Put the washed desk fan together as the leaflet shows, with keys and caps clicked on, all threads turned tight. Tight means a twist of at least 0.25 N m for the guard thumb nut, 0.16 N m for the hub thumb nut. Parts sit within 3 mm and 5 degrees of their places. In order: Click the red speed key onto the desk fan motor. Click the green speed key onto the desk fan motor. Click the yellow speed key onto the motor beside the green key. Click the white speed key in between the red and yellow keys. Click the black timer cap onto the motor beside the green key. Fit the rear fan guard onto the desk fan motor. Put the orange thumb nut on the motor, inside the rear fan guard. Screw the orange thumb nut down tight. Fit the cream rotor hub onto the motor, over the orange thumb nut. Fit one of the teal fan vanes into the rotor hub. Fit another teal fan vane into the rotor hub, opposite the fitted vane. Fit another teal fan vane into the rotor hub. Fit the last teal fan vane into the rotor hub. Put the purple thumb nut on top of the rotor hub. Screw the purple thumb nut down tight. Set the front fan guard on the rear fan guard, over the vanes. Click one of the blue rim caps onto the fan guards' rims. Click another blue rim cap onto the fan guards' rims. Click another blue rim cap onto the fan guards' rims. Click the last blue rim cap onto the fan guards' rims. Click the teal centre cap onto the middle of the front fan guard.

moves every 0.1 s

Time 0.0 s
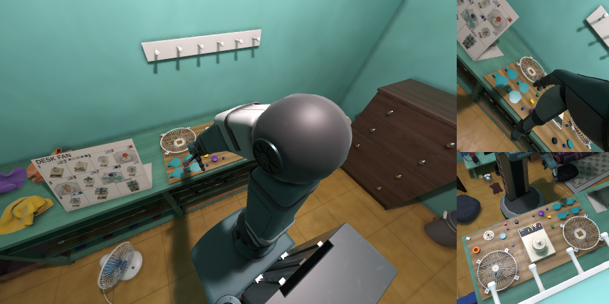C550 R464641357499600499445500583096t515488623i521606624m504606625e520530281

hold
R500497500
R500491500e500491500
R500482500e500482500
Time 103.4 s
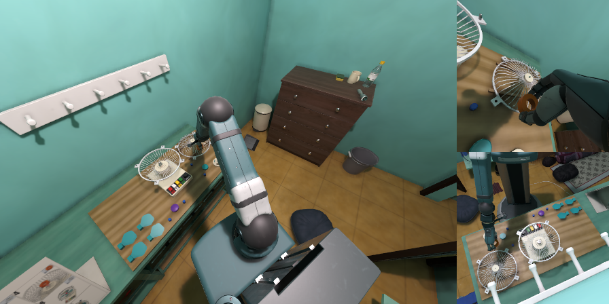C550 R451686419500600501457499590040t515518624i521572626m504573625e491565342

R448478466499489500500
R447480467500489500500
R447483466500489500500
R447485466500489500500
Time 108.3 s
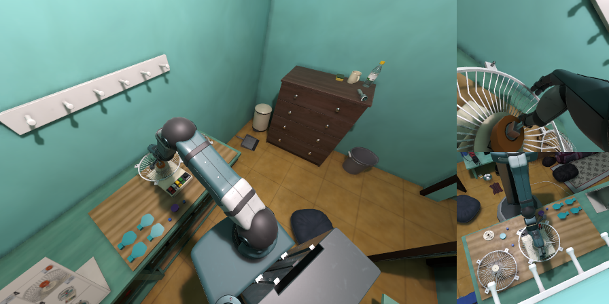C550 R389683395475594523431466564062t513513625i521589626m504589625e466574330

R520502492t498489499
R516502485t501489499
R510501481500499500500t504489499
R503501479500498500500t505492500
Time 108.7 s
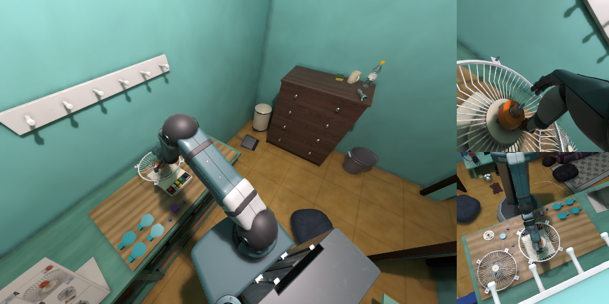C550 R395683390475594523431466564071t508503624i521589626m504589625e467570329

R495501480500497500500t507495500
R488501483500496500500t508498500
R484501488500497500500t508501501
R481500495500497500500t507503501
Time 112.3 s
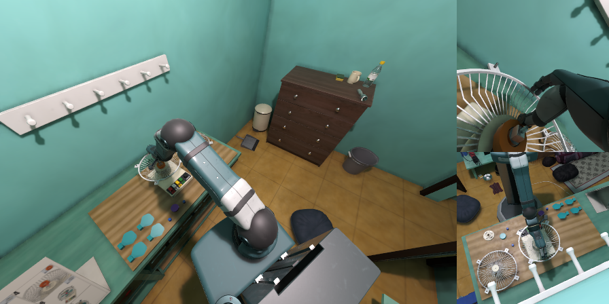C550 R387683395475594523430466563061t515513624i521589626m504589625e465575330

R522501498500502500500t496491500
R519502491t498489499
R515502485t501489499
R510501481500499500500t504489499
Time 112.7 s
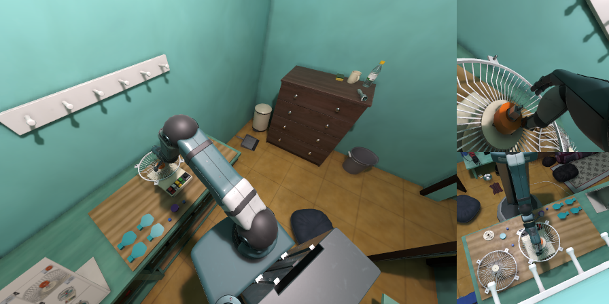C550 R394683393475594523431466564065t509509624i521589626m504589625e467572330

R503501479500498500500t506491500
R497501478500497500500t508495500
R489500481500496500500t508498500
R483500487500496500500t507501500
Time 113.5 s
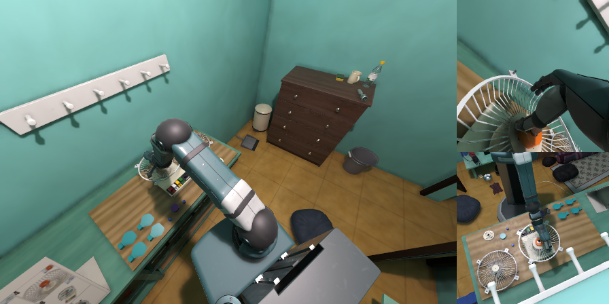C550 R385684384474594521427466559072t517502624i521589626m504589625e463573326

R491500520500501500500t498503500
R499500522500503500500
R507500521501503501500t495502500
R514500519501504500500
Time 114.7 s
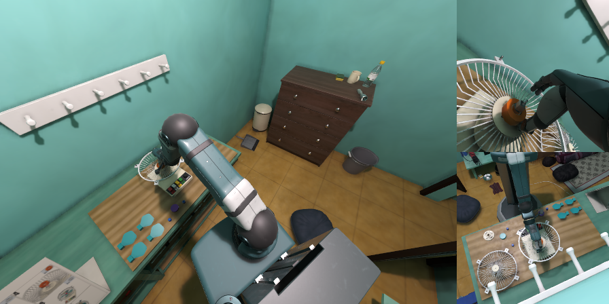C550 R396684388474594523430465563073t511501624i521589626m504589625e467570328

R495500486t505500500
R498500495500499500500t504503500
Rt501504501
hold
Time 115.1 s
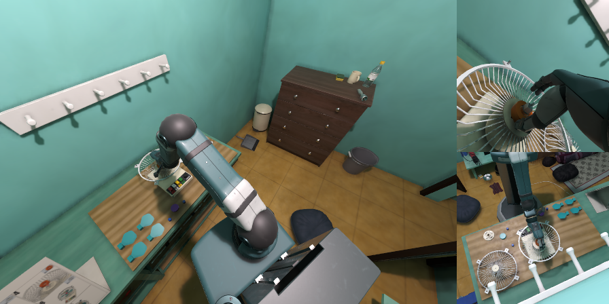C550 R395684385474594523429465561072t516502624i521589626m504589625e467570327

R498500499
R491500495499499500500t500503500
R483500492500497500500t500503500
R477500495500497500500
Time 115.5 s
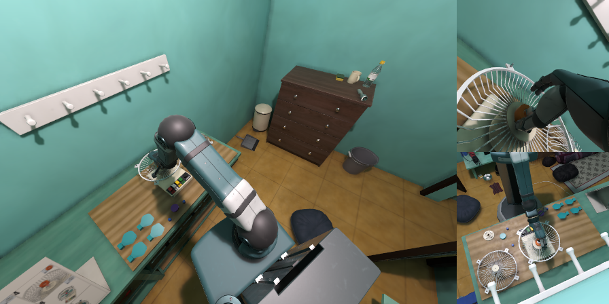C550 R391684383474594522428466560073t514501624i521589626m504589625e465570326

R476500503500498500500t501505500
R480500511t500506500
R486499517
R493499522501502501500t498506500
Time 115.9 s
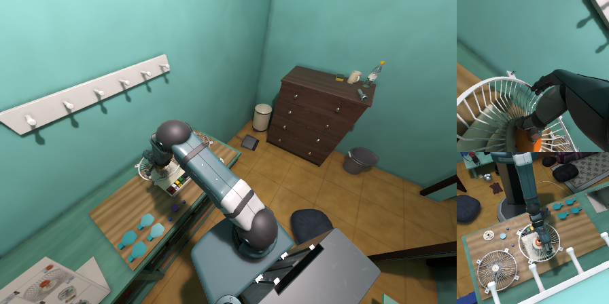C550 R383684386474594521427466559069t518505624i521589626m504589625e463574327

R501500524500503501500t497503500
R511501523500504500500t494501500
R518501517500504500500t496499500
R522501508501503500500t495495500
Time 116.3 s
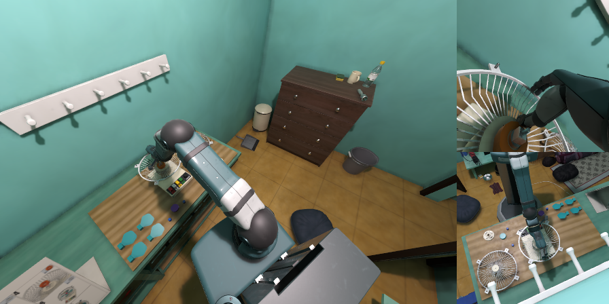C550 R386684395474594522430466563064t516511624i521589626m504589625e464576330

R524500501501502500500t497494500
R523501492t497491500
R519501486t500491500
R512502479t502489500
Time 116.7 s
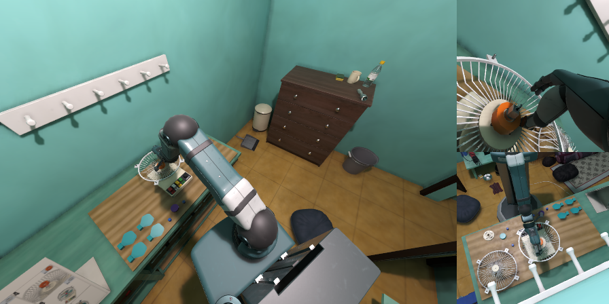C550 R395684393475594524431465564068t511507625i521589626m504589625e467572330

R505499478500498500500t504493499
R505499484t505495499
R508499492500499498500t503502500i500497500m500495500
R505502495500496493500t501506501
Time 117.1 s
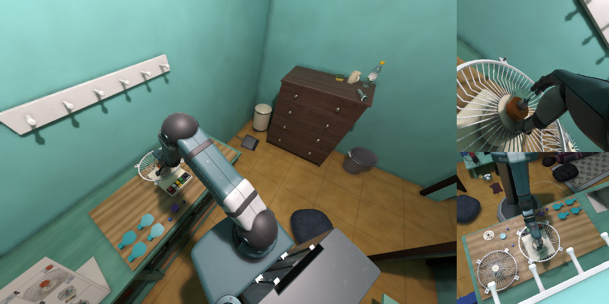C550 R398684387475594524430466562073t514500624i521589626m504589625e468569328

R499504494500492486500t501507501m500495500
R493506493501486479500i500497500m500496500
R493507492501482475500t500503500i500497500m500498500
R495506492500483478500t500503500i500497500
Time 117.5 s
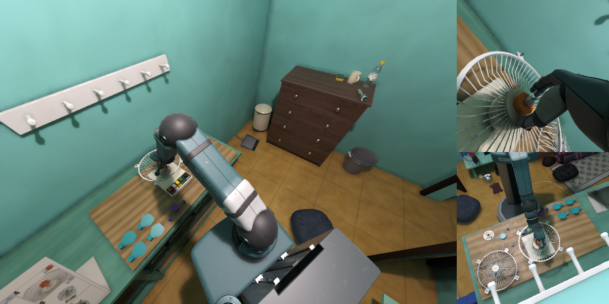C550 R397686384497597523413486548062t515507625i521585626m504583625e467569326

R496504493499487484500t500503500i500497500
R497502496500493492500t500503500
Rm500498500
R500500500500500500500t500502500m500499500
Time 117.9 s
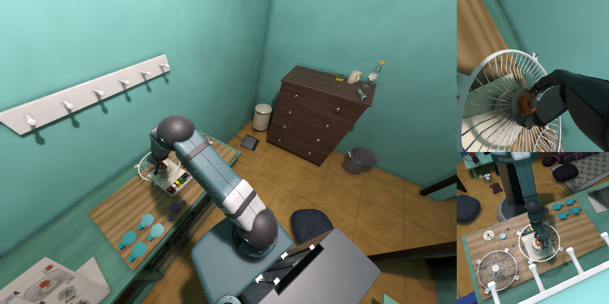C550 R397688382509597523407500537057t515510625i521582626m504582625e465570326

Rt500503500i500498500m500498500
Rt500504500i500496500m500495500
Rt500504500i500495500
Rt500504500i501495500m500495500
Rt500504500i501494500m500495500
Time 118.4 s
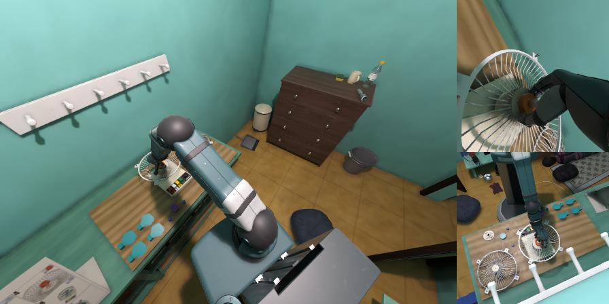C550 R397688382509597523407500537048t515514625i521577626m504577625e465570326

Rt500504500i500494500m500495500
Rt500504500i500494500m500500499
Rt500501500i500498500m500499500
Rt500509499i500493499m500496499
Rt501518496i499488497m500492498
Rt501520495i499486496
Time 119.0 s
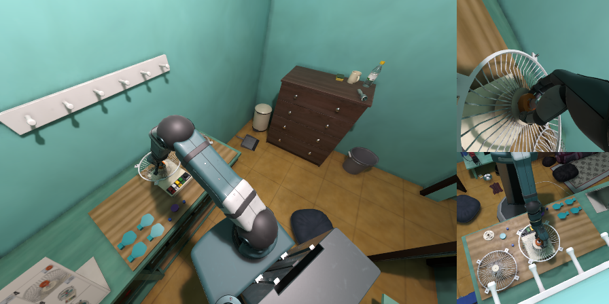C550 R397688382509597523407500537040t515519624i521573626m504575625e465570326

R501500500499501500500t501516497i499488497
R501499501494509503500t502515497
R501499502489517506500t502516497
R501499503487520508500t503519496i499486497m500493498
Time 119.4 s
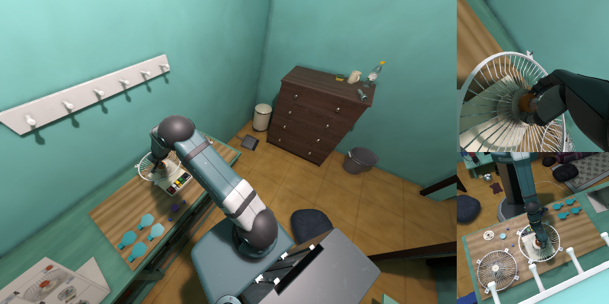C550 R397688382506599511414499551040t513519624i521572625m504574625e466570326

R502499503489519507500t505521495i499485496m500492498
R502499503493512504500t506523495
Ri499485496
Rt507522495
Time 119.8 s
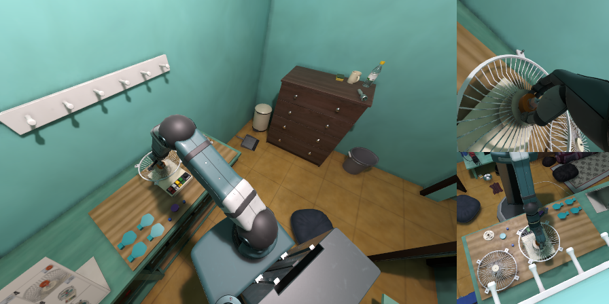C550 R397688382502600502421500562039t512519624i522572625m504574625e466570327

hold
R501499501500501501500
R502499501498505502500
R502499502496508504500t508523495
R502499502495509504500
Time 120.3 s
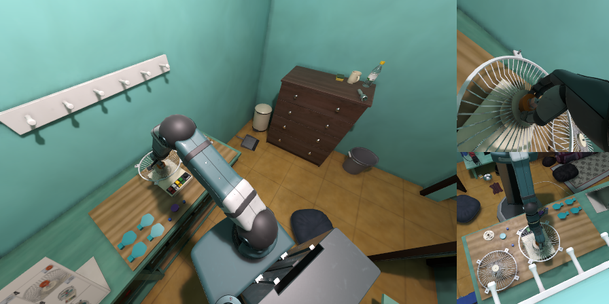C550 R397688382499600500425500566038t514520624i522572625m504574625e466570327

R503499502496508504500
hold
R503499502499502501500
hold
hold
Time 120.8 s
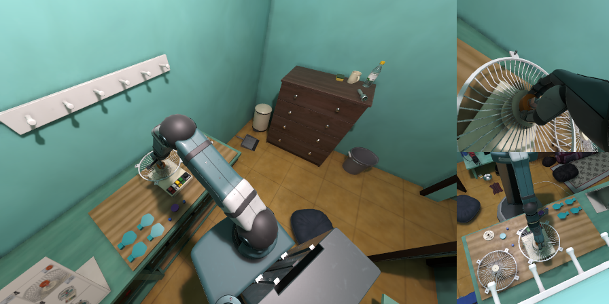C550 R397688382496600496429500571037t515521624i522572625m504574625e467570327

R503499502497506503500
R503499503495510505500
R504499503496508504500
hold
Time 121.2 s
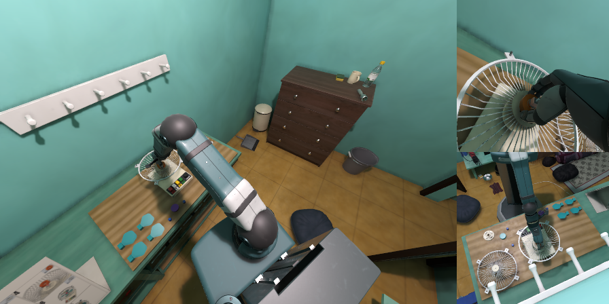C550 R396688382491599493436500577037t514521624i522571625m504575625e467570328

R503499502
Rt506520495i498485496m500491498
R503499502500502501500
R504499502498505503500
R504499503497508504500
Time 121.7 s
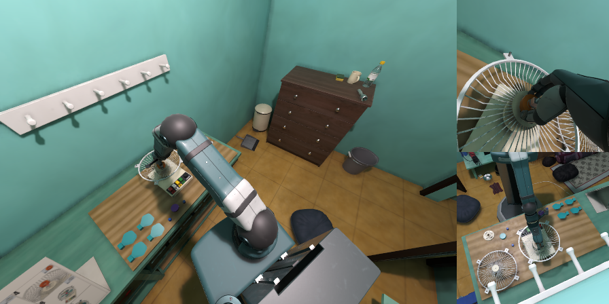C550 R396688382490599492437500577036t515521624i522571625m504574625e467570328

R504499503497506503500
hold
hold
R505499502498505503500
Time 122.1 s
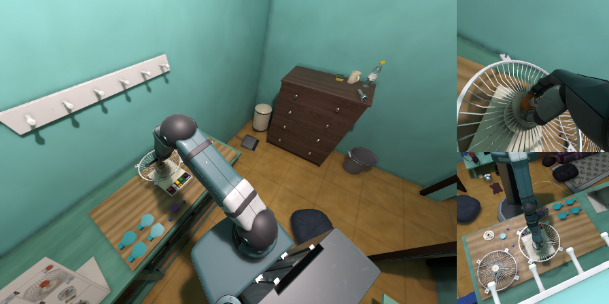C550 R396688382487599490441500581036t515521624i522571625m504574625e467570328

R505499503497509505500
R505499503497507504500
hold
hold
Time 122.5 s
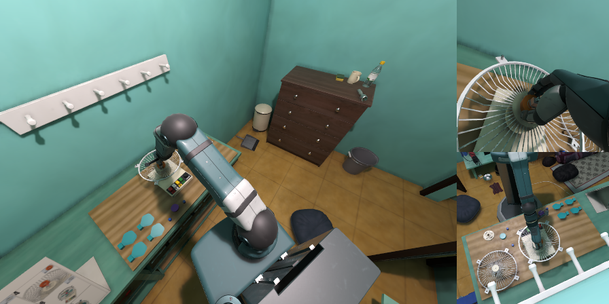C550 R396688382481598488447500585036t514521624i522570625m504575625e467570328

R505499503501499499500t506515497i498490497m500493499
R505499503503495497500t502505499i499496499m500498499
R504499502505491494500t500499500i500501500m500501500
R503499502507487493500t499497500i500503500m500503500
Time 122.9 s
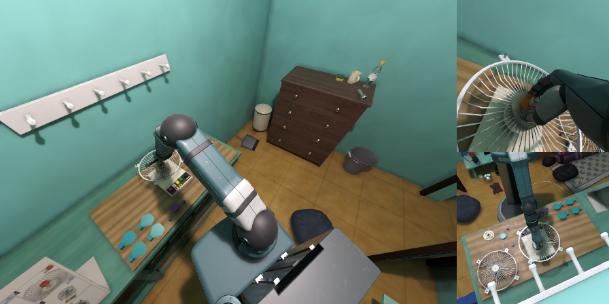C550 R397688382487599491440499580038t516520624i522572625m504575625e467570328

R502499501511481490500t498495500i500504500m500505500
R501499499514476488500t498491500i499510500m500509500
R499500498516474488500t499491500i499510500m500505501
R498501497515475488500t500494500m500502500
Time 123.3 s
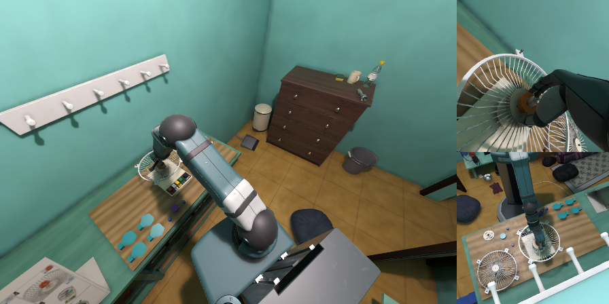C550 R397687383502600508418497557055t514512624i522581626m504583625e466570327

R499501497512479490500t501499500i500502500
R499500498508486493500i500499500
R500500499504493496500i500498500
R500500500502497499500
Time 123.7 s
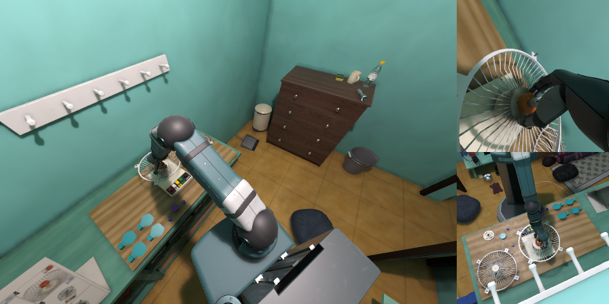C550 R397688382509597522407500537057t515511624i521583626m504582625e465570326

R500500500
hold
Rt500505500i500495500m500495500
hold
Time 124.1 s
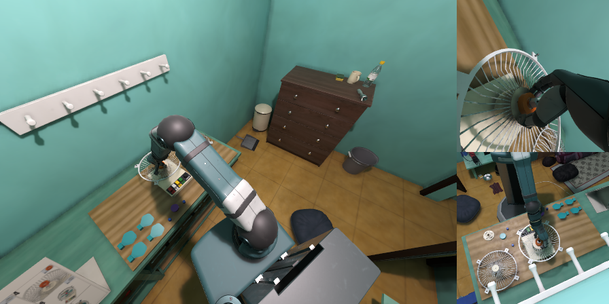C550 R397688382509597523407500537055t515512624i521582626m504581625e465570326

Rt500505500i500495500
Rt500504500i500495500m500496500
Rt500504500i500495500m500496500
Rt500504500i500494500m500496500
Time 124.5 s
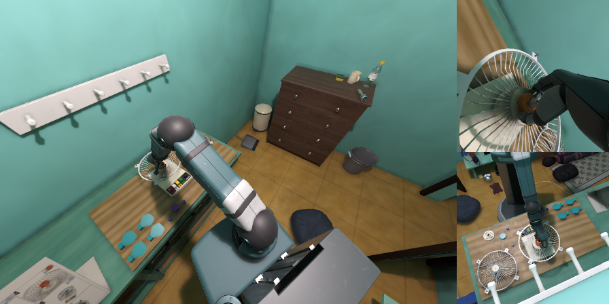C550 R397688382509597523407500537043t515518624i521575626m504576625e465570326

Rt500504500i500500499m500501500
Ri500496499m500499500
Rt501512498i499491498m500496499
Rt501520495i499484497m500492498
R500500500499501500500t502522495i499483497m500491498
R501499500495507502500t502522494i500482496m501491498
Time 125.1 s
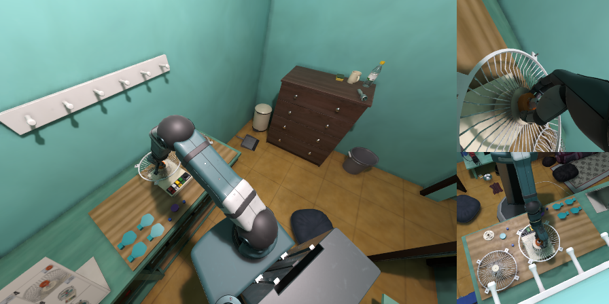C550 R397688382509597522408500538039t515520624i521574625m504575625e465570326

R501499501492512504500
R501499502491514505500
R502499502492513505500m500491498
R502499501494509503500t506523495i498485497
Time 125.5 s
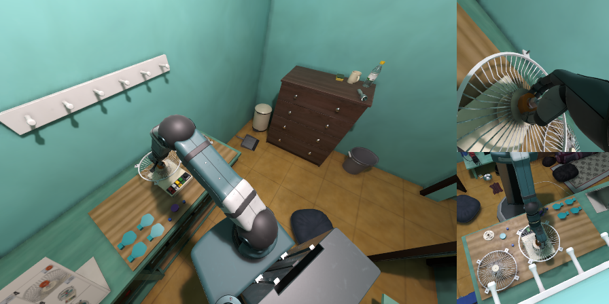C550 R397688382505599510415499553038t511520624i523573625m505575625e466570327

hold
Rt510523495
hold
hold
R502499502498504501500t512523494i498484496
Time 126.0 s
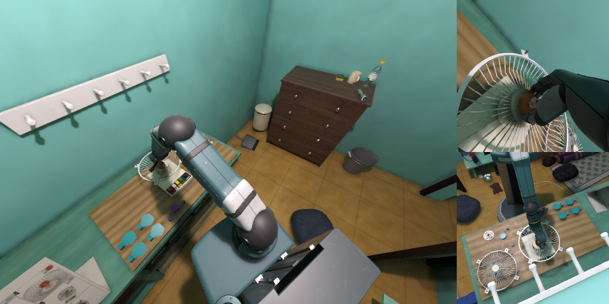C550 R397688382505600507417500556038t510521624i522573626m504575625e466570327

R502499502496508503500
R502499502495509504500
R502499502496508503500t514523494
R502499502497505502500
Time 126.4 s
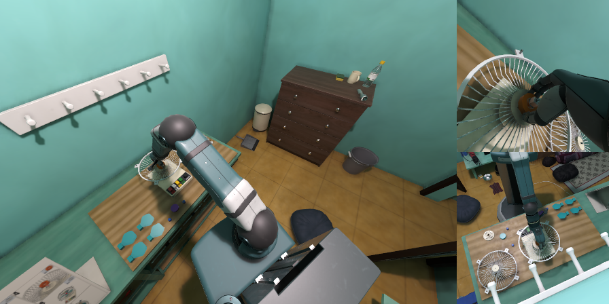C550 R397688382501600501423500564038t509521624i523572626m504574625e466570327

hold
Rt516523494m500491498
hold
Rt513518496i498488497m500493498
R501499500501498499500t505506499i499496499m500498499
R500498500502496498500t500499500i500501500m500501500
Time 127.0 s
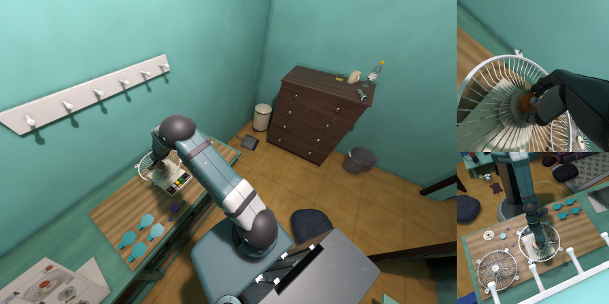C550 R397688382501600501423500564038t509521624i523573626m504574625e466570327

R501494500t500497500i500503500m500503500
R501490500500501500500t500495500i500505500m500505500
R501488501499503501500t503490500i499510500m501510500
R501490501499503501500t504492500i499507500m500507500
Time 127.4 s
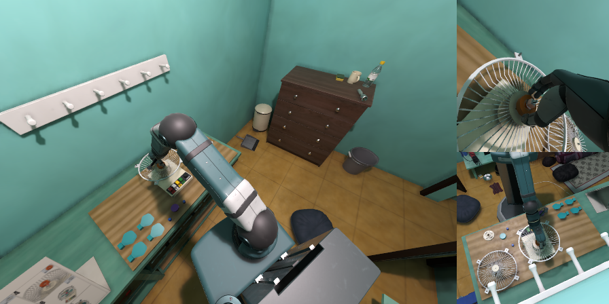C550 R397684382501600502422500563049t510515624i522579626m504580625e467568326

Rt505496500m500502500
R500498500
R500500500500500500500
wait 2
Rt501498501i499503500m500495499
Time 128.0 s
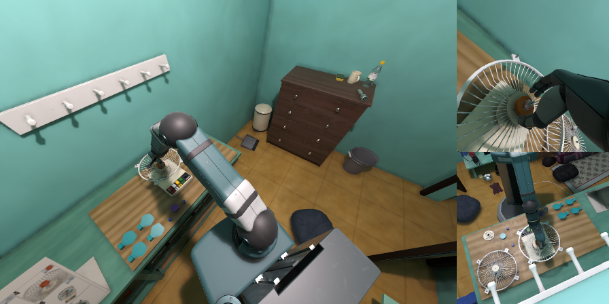C550 R397683382501600501423500564057t514511624i522583626m504583625e468567326

Rt500491502i497511501m500479489
Rt500483501i495517500m501466471
Rt500480498i495517498m502468455
Ri497512497m502482461
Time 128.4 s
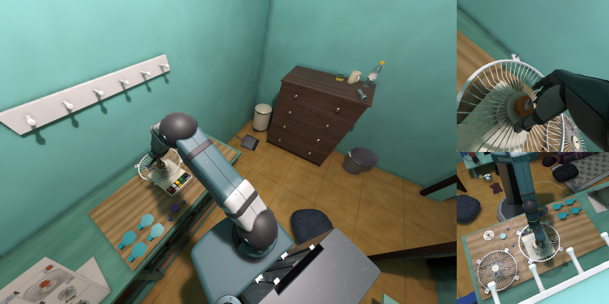C550 R397683382501600501423500564064t515495625i517599626m505549597e468567326

Ri498507498m501494477
hold
hold
hold
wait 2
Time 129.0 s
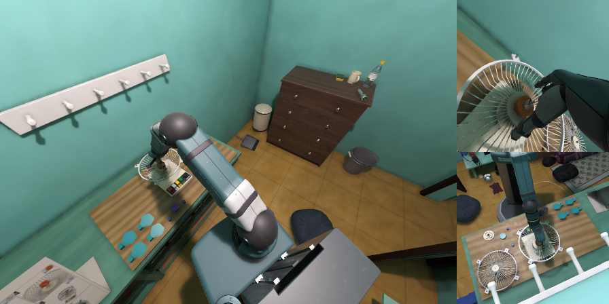C550 R397683382501600501423500564072t515488623i515606624m506543575e468567326

R505486501499502500500t500504501i500497501
R513474503499504501500t501517502i500488502
R529472507499508502500
R544480510498511503500t500514501i500486501
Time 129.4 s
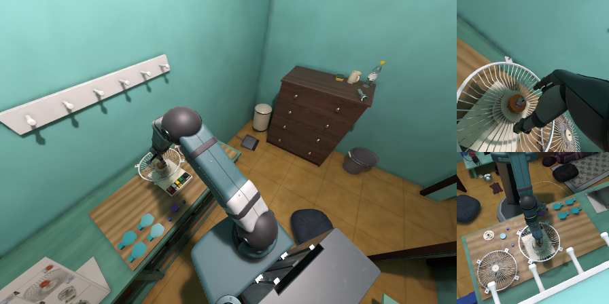C550 R402675384499600500427499568054t516501625i515596626m506543575e473561325

R555491514497515503500t500499500i500495500
R561501515497517504500t500505500i500493500m500500499
R564509516497518504500t500503500i500497500
R563514516497519504500t500502500i500496500
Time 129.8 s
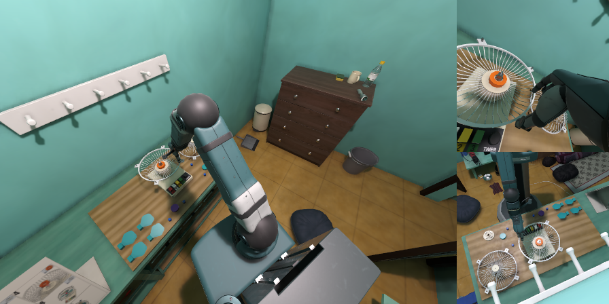C550 R426674389493600497445498583045t516506625i515588626m506543574e484554326

R562518516497520505500i500501500
R562520515498520505500t500507500i500491500m500500499
R562523515498520505500t500502500i500499500m500500501
R561525515498520505500t500505500i500493500m500500499
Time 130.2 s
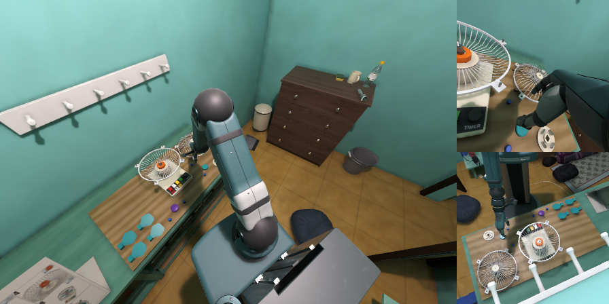C550 R448681395485599496467499595040t515509625i515584626m506543573e492555333

R560528514499520505500t500498499i500503499m500500501
R559529514499519505500
R557532513499518504500i500504500
R552533512500516503500
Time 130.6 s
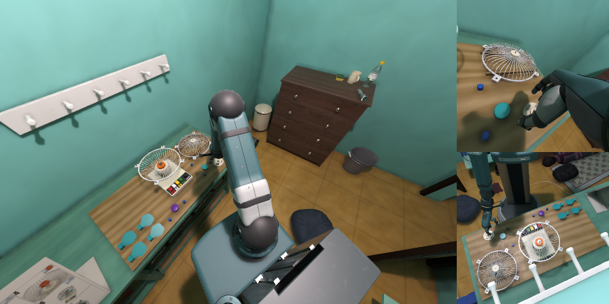C550 R471693400477597499496499600040t515508624i515584625m506543574e500562343

R540531509500512503500
R527525506500508502500
R514515504
R506505502500501500500
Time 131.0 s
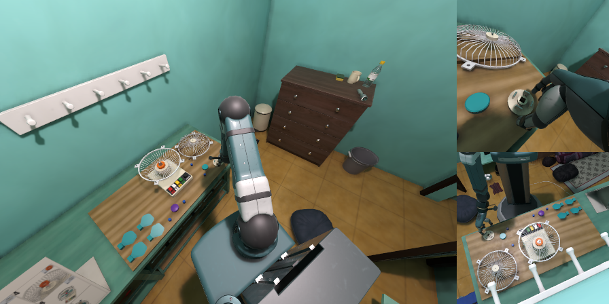C550 R485705404473596503512500599042t515508624i515586626m506543574e505570350

hold
R501499500
hold
R500500500
R497503505
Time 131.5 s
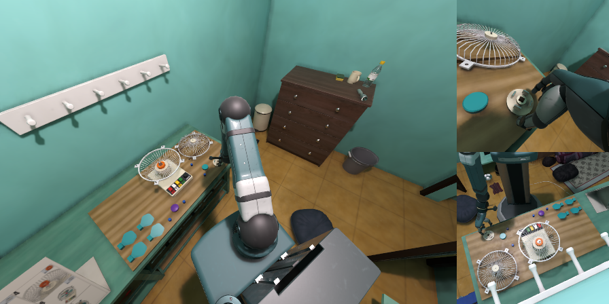C550 R486705404474596503512500599042t515508624i515586626m506543574e505570351

R491508513500499500500
R489513515
R492516509500499500500
R497513503t500507501i500496500
